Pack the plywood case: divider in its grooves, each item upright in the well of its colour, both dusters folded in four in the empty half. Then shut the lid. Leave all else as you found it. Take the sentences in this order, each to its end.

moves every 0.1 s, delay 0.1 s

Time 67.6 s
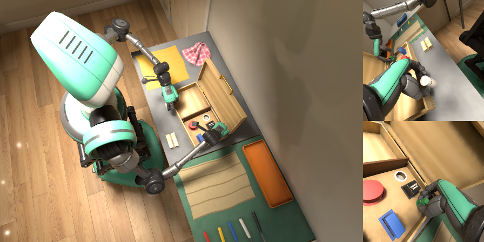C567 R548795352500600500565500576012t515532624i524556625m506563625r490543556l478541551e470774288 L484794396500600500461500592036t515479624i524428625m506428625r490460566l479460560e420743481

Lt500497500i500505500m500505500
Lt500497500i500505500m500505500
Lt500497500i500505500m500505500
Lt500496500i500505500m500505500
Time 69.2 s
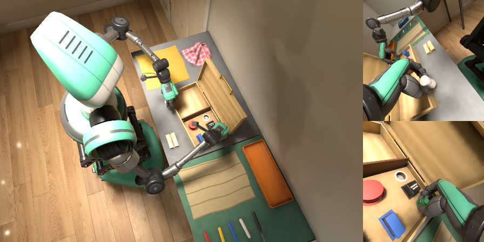C567 R548795352500600500565500576012t515532624i524556625m506563625r490543556l478541551e470774288 L484786396501600501461500592024t515475624i524436626m506437625r490460559l479460553e421740482

L500500500
Rt501510497i499496499m500494498 Li499507498r500499499l500499499
Rt500504499i500499499m500498499
Rt500499500i500501500m500501500
Rt500499500i500501500m500501500 Lr499499499
Rt500498500i500502500m500502500
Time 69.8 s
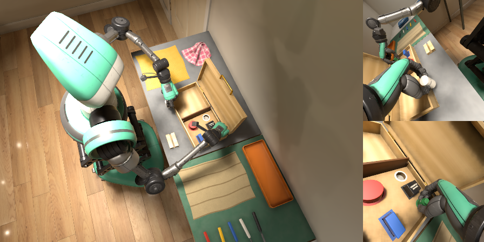C567 R548795352500600500565500576015t515531624i524557625m505564625r490543556l478541551e470774288 L484786396500600500461500592023t515474624i524436626m506437625r490458557l478458551e421740482

Rt500498500i500503500m500502500
Rt500494500i500508500m500506500r500499501l500499501 Lt501487497r500499499
Rt500494500i500511500m500506500r500499502l501497503 Lt501486497
Rm501504500r500498506l500498505 Li499508498
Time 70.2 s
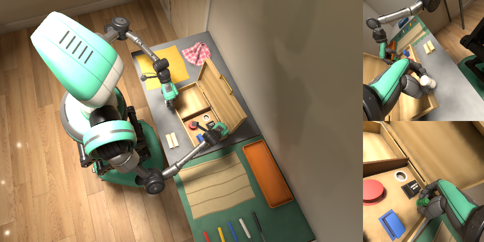C567 R548795352500600500565500576024t515527624i524563625m506568625r490542557l478541551e470774288 L484786396500600500461500592023t515474624i524436626m506437625r490457556l478458551e421740482

Rm501501500r500499504
Rl500500502
Rr500500502l501500502 Lt502485496i498508497m499506497
L500498498500499500500
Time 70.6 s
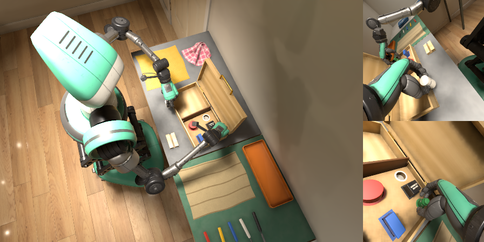C567 R548795352500600500565500576031t515524624i524570625m506571625r490541561l478539556e470774288 L484786396500600500461500592023t515474624i524436626m506437625r490457556l478458551e421740482

R500499500r500500502 L502490491500494500500m500507498
R500498500r500500502l500500502 L505481484500488500500t502484496m500506498
R500495500r500500502 L510477480500484500500
R500491499r500500502l500500502 L517478479500482500500
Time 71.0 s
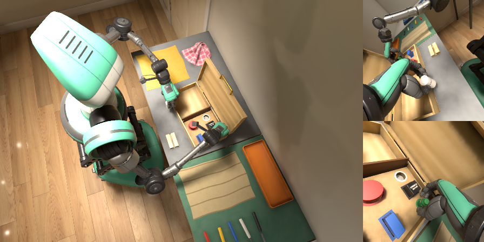C567 R548795352500600500565500576032t515524624i524570625m506571625r490541564l479539558e470774288 L486781392500600500450500587023t516474624i524436625m506437625r490457556l478458551e424740481

R500487499 L524482481500482500500e529498485
R500484500r500499501e504498503 L530485484500482500500
R499479498500501500500e506498503 L534488485499481500500
R497476494500502500500t500496500i500504500m500503500 L538491486499481499500
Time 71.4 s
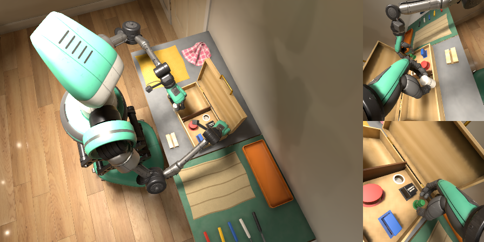C567 R548789352500600501565500576032t515524624i524570625m507571625r490540566l478539560e471773289 L497773384500600500428499570023t516474624i524436625m506437625r490457556l478458551e437740474

R493474483500505500500t500494500i500507500m500506500 L541494486500482499500
R489474472500508500500 L543497486500482500500
R485478464500510501500 L543500486500482500500
R483483460500510501500 L542503487500482499500t500485496
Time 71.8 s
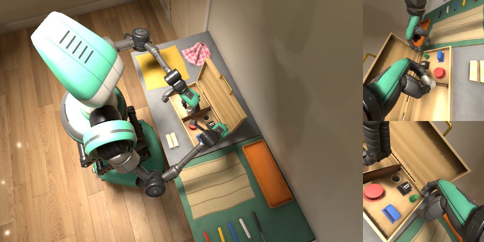C567 R545777344501600501571499570043t514518624i524576625m507576625r490540566l479539560e471772285 L515771378499600500412500547023t516474624i524436625m506437625r490457556l478458551e449740463

R483487459499510501500 L539506492500481499500
R483488461499510501500 L536509498500482499500
R486490468500508501500 L531515506501483499500e509500483
R489493477500506500500 L524521510500484499500e505502488
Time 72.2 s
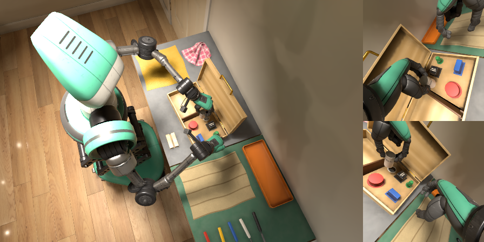C567 R538771327500600501581499559044t514518624i524577625m507577625r490540566l479539560e462771276 L532775375500600500402500521023t515474624i524436625m506437625r490457556l478458551e458740450

R494497487 L515524509500489499500
R498499496 L507524506500495500500
L502515503
hold
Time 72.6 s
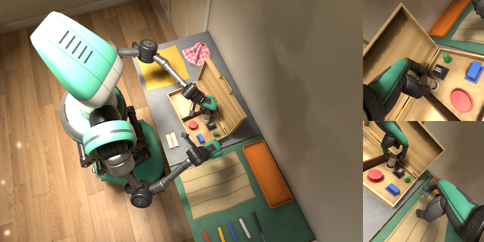C567 R535770322500600501583499556044t514518624i524577625m507577625r490540566l479539560e458771274 L538784378500600500400500507023t515474624i524436625m506437625r490457556l478458551e459743446

hold
hold
hold
hold
L499502501
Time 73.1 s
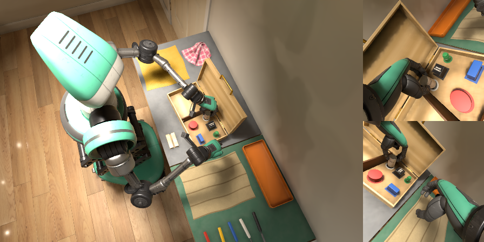C567 R535770322500600500583500556044t514518624i524577625m507577625r490540566l479539560e458771274 L538785378500600500400500508023t515474624i524436625m506437625r490457556l478458551e459743446

L499504501
L499505501
L499505501
L499505501
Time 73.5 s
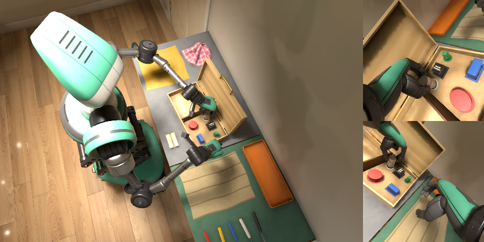C567 R536770322500600500583500556044t514518624i524577625m507577625r490540566l479539560e458771274 L537786379500600500400500508023t515474624i524436625m506437625r490457556l478458551e458744447

L500505500
L500505500
L499505500
L500505500
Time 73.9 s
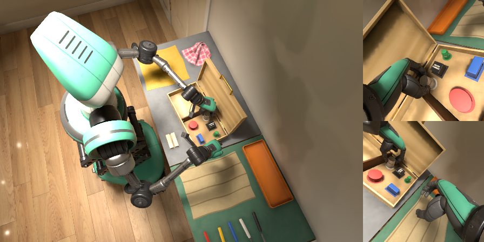C567 R536770322500600500583500556044t514518624i524577625m507577625r490540566l479539560e458771274 L537789379500600500400500508023t515474624i524436625m506437625r490457556l478458551e458745447

L500505500
L500505500
L500505500
L500505500
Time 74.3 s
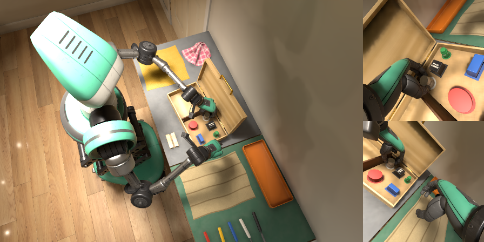C567 R536770322500600500583500556044t514518624i524577625m507577625r490540566l479539560e458771274 L537791379500600500400500508023t515474624i524436625m506437625r490457556l478458551e457746446

L499505500
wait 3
L500500500
hold
hold
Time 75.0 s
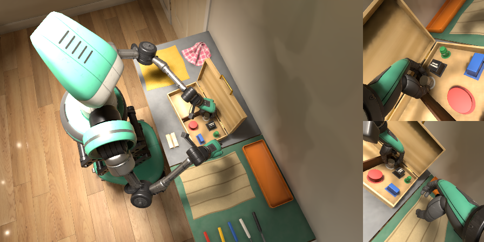C567 R535770322500600500583500556044t514518624i524577625m507577625r490540566l479539560e458771274 L537792379500600500400500508023t515474624i524436625m506437625r490457556l478458551e457747446

hold
L500500500
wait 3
Lt501489498i499506499m500504499
L500501500t500497500i500502500m500501500
L500502500t500501500i500499500m500499500
L499503500t500501500m500499500
Lt500501500i500498500m500498500
Lt500502500i500497500m500497500
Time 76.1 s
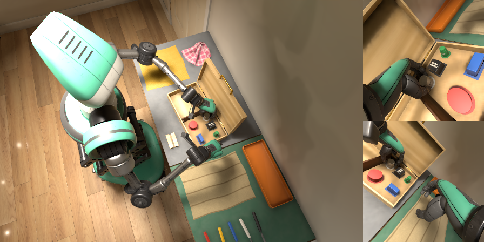C567 R535770322500600500583500556044t514518624i524577625m507577625r490540566l479539560e458771274 L537793379500600500400500508027t515476625i524434625m506435625r490457556l478458551e457747446

Lt500506500i500493500m500492500r500501502l500501501
Li500493500m500492500r500502504l500502503
Lt500503500r500501503l501502506
Lr500501506l500500504
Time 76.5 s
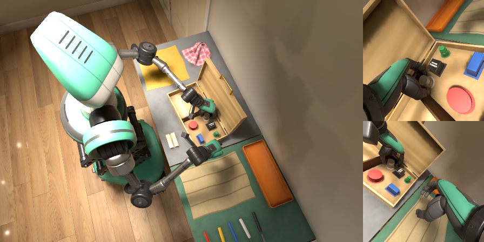C567 R535770322500600500583500556044t514518624i524577625m507577625r490540566l479539560e458771274 L537793379500600500400500508039t514481625i524427626m506427625r490459559l478460553e457747446

Li500499500l500500502
Lr500500504l500500502
Lr500500502
L500499500r500500502
Ll501500501
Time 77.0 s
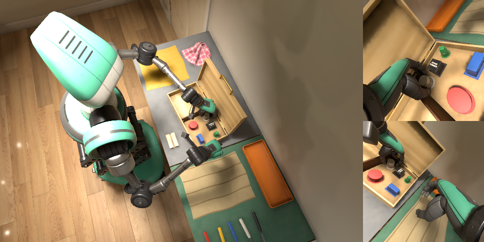C567 R536770322500600500583500556044t514518624i524577625m507577625r490540566l479539560e458771274 L537793379500600500400500508041t514481625i524426626m506426625r490459565l478460558e457747446

L500498500
L500498500
L500495500l500501501
L500493500
L500489500
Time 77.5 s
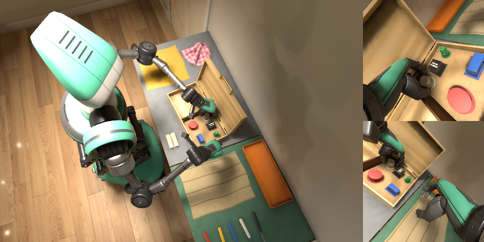C567 R536770322500600500583500556044t514518624i524577625m507577625r490540566l479539560e458771274 L537792379500600500400500508041t514481625i524426626m506426625r490459566l479460559e457746446

L499489501500499500500
L497496503500496500500
R500500503 L493503509500493500500t501501500i500498500m501497500
R500501516500501500500 L480506523500493500500
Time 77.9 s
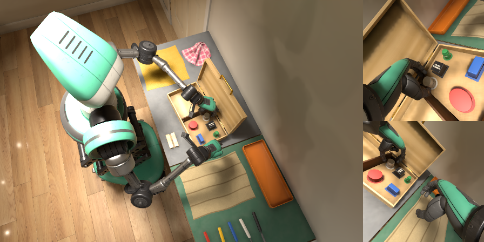C567 R536770322500600500583500556044t514518624i524577625m507577625r490540566l479539560e458771274 L537788380500600500400500505041t514481625i524426626m506426625r490459566l478461559e457746447

R500501532500502500500 L468505535500493500500m500498500
R499501545500503500500 L461503543501493501500t495507501e470502541
R498502553500503500500 L458501546501495501500t490513501e466498542
R498502557500503500500 L458498545500496501500t488516501e462496540
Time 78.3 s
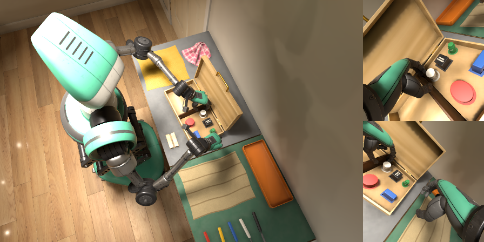C567 R536771334500600501585500553044t514518624i524577625m507577625r490540566l479539560e463772278 L526789391501600500400501494033t524472623i524424626m506424625r490459566l478461559e449748459

R498502556500503500500 L459495544500496501500t487516501e460493537
R498502555500503499500 L460493543500496501500t487514500e458490535
R499503554500503499500 L461492543501496501500t487513500e455487533
R498502555500503500500 L462491544501496501500t487511499e453482530
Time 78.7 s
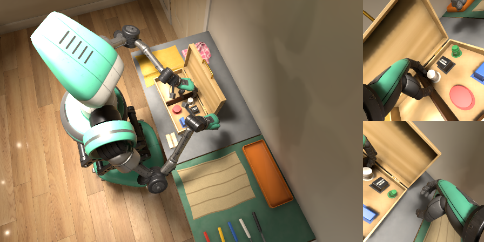C567 R535773358500600500587500549044t514518624i524577625m507577625r490540566l479539560e473773291 L509787410501600499401501487043t519481625i524424626m506424625r490459566l478461559e431745475

R498502553500503500500 L463490545500496501500
R498502545500503499500 L465488544500496501500t499499500
R498502535 L476489540500496501500t507493501
R495502523500499500500 L506493524t508492501
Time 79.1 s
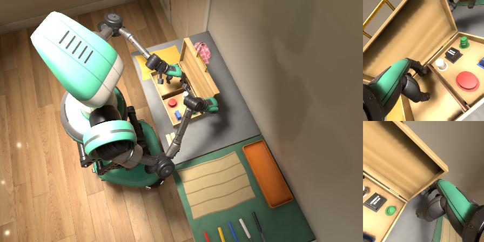C567 R536774379500600500590500543044t514518624i522577625m507577625r490540566l479539560e480772308 L493783428501600500402501481052t507491624i524424626m506424625r490459566l478461559e410736487

Ri502498501 L532499510500498501500t505495500
R496503506 L539506505500497500500
Ri502497501 L531509505
Ri502497500 L515506504500499500500
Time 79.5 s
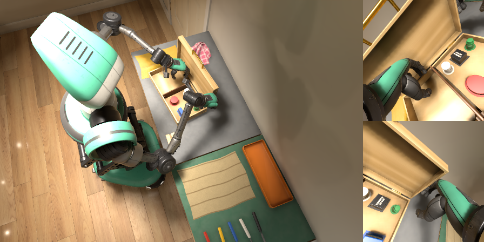C567 R536774384500600502591499542045t514518624i523578626m507577625r490540566l479539560e480772311 L502782435500600500403500476045t515483625i524424626m506424625r490459566l478461559e413737486

hold
Ri503497500
L500500502
Ri503497500 Lm500498500
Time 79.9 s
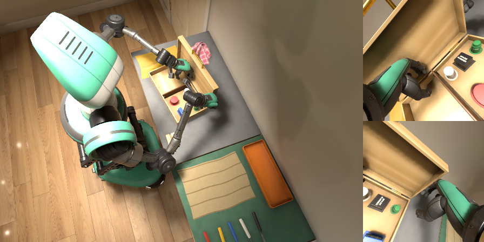C567 R536774384500600502591500542044t514518624i523577626m507577625r490540566l479539560e480772312 L506784435500600500403500476044t515483625i524424626m506425625r490459566l478461559e416738485

B499502500
Lm501497500 B497507500
Lm501496500 B495515500
Ri502496499 L498500504m500497500 B492523500
B489530500
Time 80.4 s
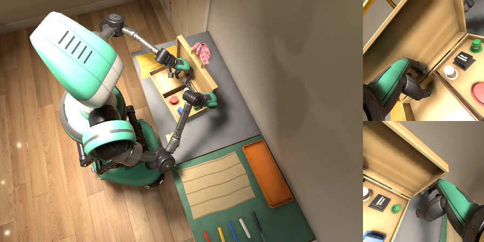C567 R535774385500600502591499541045t514518624i524577626m507577625r490540566l479539560e478772314 L504784437500600500403500476044t515483624i524424626m507424625r490459566l478461559e414738487

Lm499497500 B487535501
Ri502496500 B486540501
Ri500500501 Lm500499500 B484544500
Ri499502500 Lm500502500 B483547499
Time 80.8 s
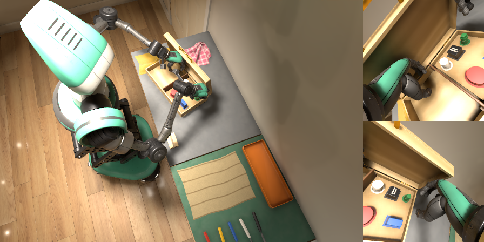C567 R523775400499600501590500543042t514518624i526573625m506577625r490540566l479539560e468772327 L493784451500600500403500475045t515483624i524424626m506422625r490459566l478461559e403738499

Ri498503500 B483548499
Ri499502500 B483549499
B482549499
B483547499
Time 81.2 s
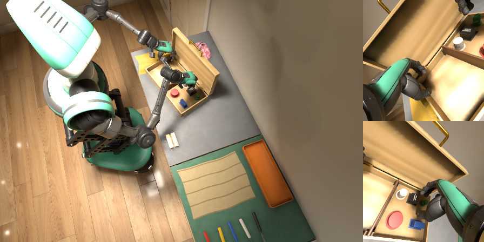C567 R508775417500600500590500544044t515517624i524576625m506577625r490540566l479539560e454772344 L479784468500600500403500476044t515483624i524424626m506423625r490459566l478461559e389738517

B484544500
B485540500
B487535500
B490529500
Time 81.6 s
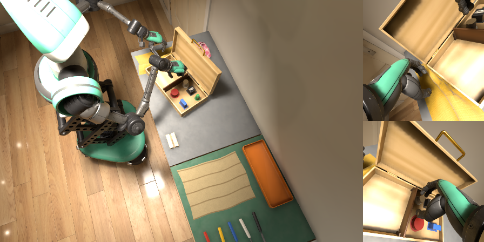C567 R495775433500600500590500544044t515517624i524576625m506577625r490540566l479539560e440772360 L465784484500600500403500476044t515483624i524424626m506423625r490459566l478461559e376738533

B492523500
B494516500
B497509500
hold
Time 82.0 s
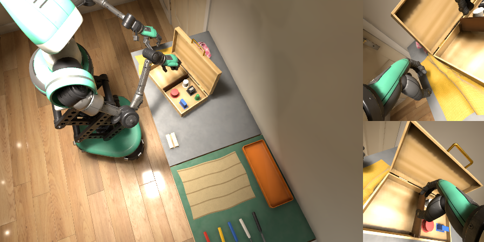C567 R487775442500600500590500544044t515517624i524576625m506577625r490540566l479539560e433772368 L458784493500600499403500476044t515483624i524424626m506423625r490459566l478461559e368738541

hold
hold
hold
hold
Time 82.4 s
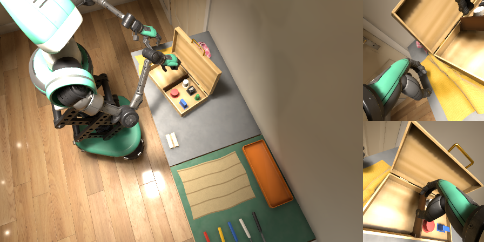C567 R488775442500600500590500544044t515517624i524576625m506577625r490540566l479539560e433772369 L458784493500600500403500476044t515483624i524424626m506423625r490459566l478461559e368738542

hold
hold
R501501486500499500500t500503500i500497500m500498500 L499498486500497500500t500497500i500504500m500503500
R501503472500497500500t500508500i500492500m500492500 L496496472500493500500t500495500i500506500m500508500
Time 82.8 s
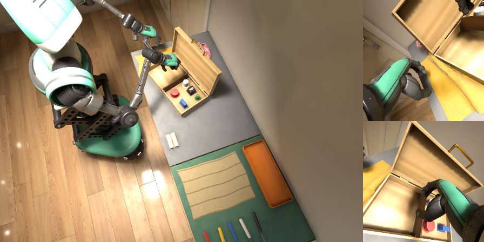C567 R487775442500600500590500544044t515517624i524576625m506577625r490540566l479539560e433772369 L458784493500600500403500476044t515483624i524424626m506423625r490459566l478461559e368738542

R502505460500495500500t500504500i500495500m500490500 L494494459500490500500t500495500i500506500m500505500
R503505453500494500500t500504500i500495500m500496500 L494494452500488500500t500495500i500506500m500505500
R502506450500494500500t500503500i500496500m500497500 L494494449500488500500t500496500m500504500
R502508450500494500500 L494495449500487500500t500496500e544514464
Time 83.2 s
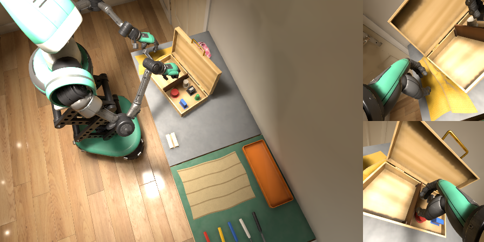C567 R488776426500600500587500550031t515523624i524570625m506568625r490540566l479539560e428773355 L456782477500600499407500462032t515477625i524431626m506430625r490459566l478461559e380744535

R502511451500494500500t500501500i500499500m500501500 L494498450500487501500t500497499i500503499e542512459
R502514455500495500500t501504499i499498499m500498499 L494501453501488501500t500492498i499504499m500504499r500500499l501500499e536513457
R501518468500496500500t500501500i500499500m500499500 L495510465501491500500t500499500i499500500m500501500r500500501l501500500e522513466
R501520481t500502500i500498500 L497516480500494500500i500498501e509511480
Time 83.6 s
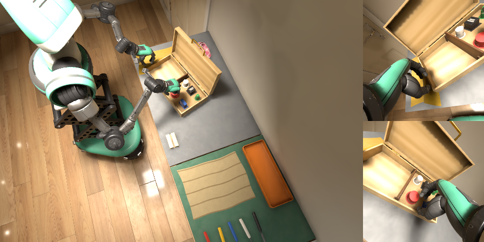C567 R489781405500600500582499557026t515526624i524566625m506568625r490540566l479539560e418772338 L453781455500600500416500445023t515472624i524435625m506434625r490459565l478461559e397751518

R501513493t501507498i500496499m500497499r500501498l500500498 L499512492m500498500
R500504499t500500501i500501500m500500501r500500501l501500500 Lm500499500
Rt500498501r500500501
Rm500501501l500500501
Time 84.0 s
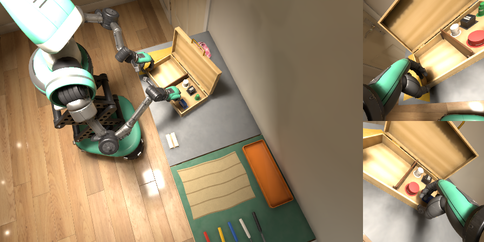C567 R489786400500600500581500559019t516531623i524563624m506565624r490540565l479539559e413773334 L453786450500600500419500441024t515473624i524433626m506434625r490459566l479461559e400754512

Rt500499500
hold
hold
R501500500
hold
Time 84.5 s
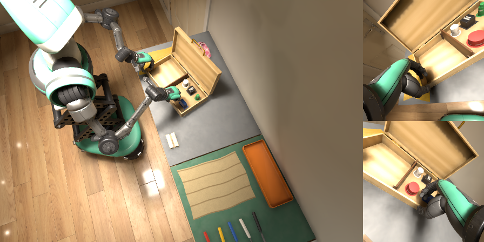C567 R489786400500600500581500559024t515527624i524566625m506566625r490540566l478539560e413773334 L453786450500600500419500441025t515473624i524433626m506434625r490459566l479461559e400754512

R500500500
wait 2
R499510500t500503499m500498499 L500510500501500500500t500499500i500501499m500501500
R498520500500501500500t500507499i500497500m500496499r500500498l500500498 L500520500t500497500i500504499m500502500
R498522500t500504500i500496500m500495500r499500500l501500500 L500523500t500495500i500506500m500505500
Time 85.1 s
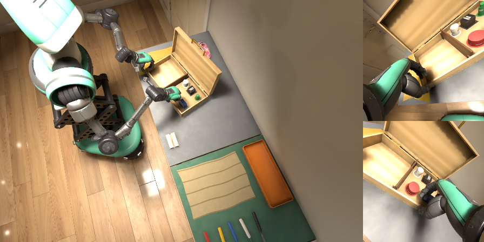C567 R489788400500600500581500559023t515528624i524566625m506566625r490540566l478539560e413773334 L453787450500600501419500441024t515473624i524434626m506434625r490459566l479461559e399754512

R499518500i500496500r500500501 L500519501t500495500i500504500
R499511500t500502500i500496500m500496500r500500501l500500501 L499511500t500496500i500504500m500505500
Rt500503500i500496500m500495500 Lt500496500i500505500m500505500
R500500500i500495500m500495500 L500500500t500496500m500505500
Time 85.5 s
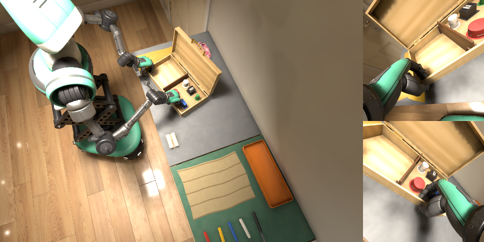C567 R488796400500600500581500558014t515532624i524562625m506561625r490540566l479539560e409774334 L453795450500600501419500441013t515467624i524439625m506439625r490459566l479461559e397757512

Rt500503500i500495500m500495500 Lt500496500i500505500m500505500
Rt500503500i500495500m500495500 Lt500496500i500505500m500505500
Rt500503501i500495500m500501500 Lt500496500i500506500m500501500
R501500497t500503501i500495500m500501500 L502500497t500495499i499502499m500502499r500500499
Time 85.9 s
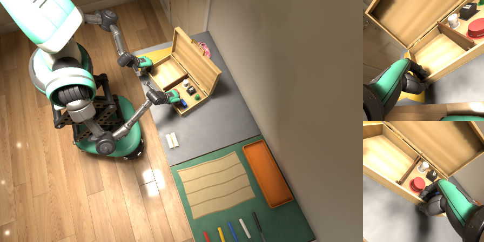C567 R489796400500600500581500558005t515536624i524556625m507555626r490540566l478539560e409774334 L453795450500600501419501441004t515463625i524445626m506445626r490459566l479461559e397757512

R503500493500501500500t500505498i499497499m499496498r500500499 L506500494t501487495i498505497m500506497r500500497l500499498
R507500488500502500500t501513494i498493496m499491496r500500497l501501498 L510500491500502500500t503479491i497509495m499509495l500500497
R509500485500503500500t502520491i497488494m499487494 L515499488500503500500t505477490i498509496m499509495r500500497l501500497
R511500481499504500500r500500497l501501497 L519498485500503499500t507475490i499509497r500500497l501500498e513494487
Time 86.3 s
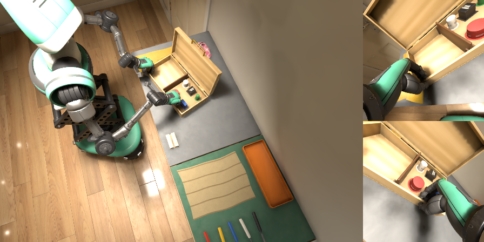C567 R490796398500600500582499557002t516539624i524555626m506556626r490540565l479539559e409774333 L455796448499600501419500442002t512464624i523447625m506447624r490459564l479461558e399757510

R513500477499504500500t501517493r500500497 L522498483500504499500t509475490i499507497m500506497r500500497l501499498
R513500476500504501500i496487495r500500497l500500498 L523498482500504499500t509474489r500500497l500500498
R512500476500504501500r500500497l500500498 L523498482500504499500i498507497r500500497l500500498
R512501476500504500500r500500497l500500498 L523498482500504499500t508475490l500500498
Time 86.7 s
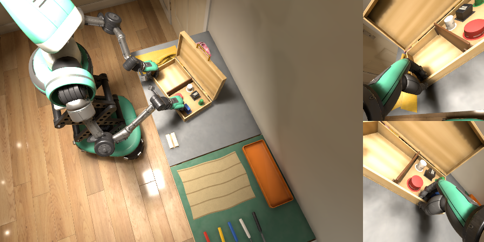C567 R495796390500600500585500553001t516540623i525555626m507556626r490540561l479540556e409772331 L462796442499600501416500446001t512464624i523448624m506448624r490460561l479460555e404755504

R512501477500504500500 L523498482500504499500t508475490r500499497l500499498
R513501476499504500500t500516493m499486493r500501497l500501498 L523498482499504499500
R513501476499504500500 L524498482500503499500
R513501476499504501500 L524498482500503499500t509474490m499505498r499499499l500499499e511492482
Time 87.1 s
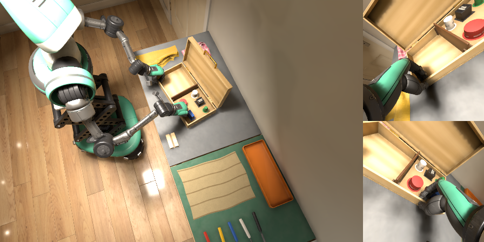C567 R500796382501600500588499548001t517540623i524556626m507556626r490540558l479540553e409771329 L470796435499600501413500452001t513464624i523448624m506449624r490459557l479460552e408754497

R513501476500504501500r500501499l500501498 L524498481500504499500e511491483
R512501476500504500500 L523498481499504498500e510491482
R512501476500504500500 L523498481499504498500t508474489r500499499e510488482
R513501475499505501500r499501499 L524498481500504499500e512483482
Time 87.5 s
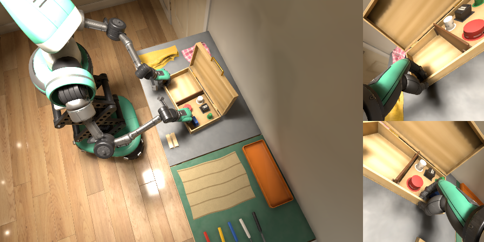C567 R506796373501600501590499543001t517540623i524556626m509556626r490542557l478542551e411770328 L479796428499600501410500456001t513465625i523449624m505449624r490458557l478459551e413750489

R513501476499505501500 L524499481500504499500t508472488r500499499e513481481
R513501476499504500500 L523498481500504499500t508474489e511481480
R513501476499504500500 L523498481500504499500e507486478
R511501478500504500500 L522498483500503499500e504491478
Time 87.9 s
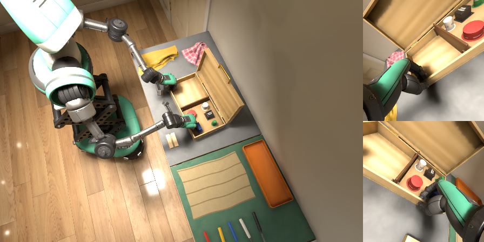C567 R512795364500600500593500537001t517540623i524555626m509556626r490542556l478542551e413768327 L488796420499600502408500462001t514464625i523448625m505448624r490457556l478459551e417743481

R510501480500503500500 L519498485499503499500e503494480
R508502484500502501500 L516498488
R505501487499502501500 L512498491500502498500
R502501491t498516494i498488495m496486493r500501500
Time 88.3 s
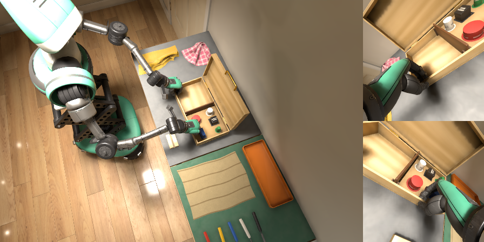C567 R516795358500600501594499534001t517540623i524555626m509556626r490542556l478542551e415767327 L495796415499600501406499465001t515464625i523448624m505448624r490457556l478459551e419740472

L504498497
L503498498
hold
Rt498512495i497491496m499490495 Lt505480492i499505498m500504498
